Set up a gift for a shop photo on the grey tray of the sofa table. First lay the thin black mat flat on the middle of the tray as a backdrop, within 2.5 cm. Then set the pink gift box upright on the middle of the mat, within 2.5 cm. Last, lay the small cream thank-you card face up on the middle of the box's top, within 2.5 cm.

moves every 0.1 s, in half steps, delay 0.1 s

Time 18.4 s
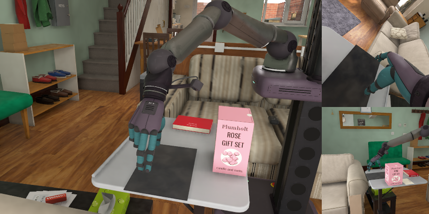C520 R496585395497600506477505403096t515488623i524606624m506607625r490540566l478539559e549500488

hold
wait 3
R504496501
hold
R504496501
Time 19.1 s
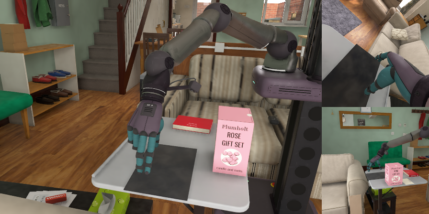C520 R496585395496600506478505402096t515488623i524606624m506607625r490540566l478539559e549502488

hold
hold
R502518501
R502538501
R502550501
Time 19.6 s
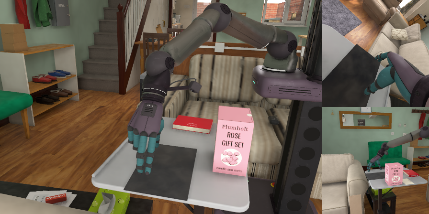C520 R496588395497600506478505402096t515488623i524606624m506607625r490540566l478539559e548503487

R502542501
R502526501
hold
hold
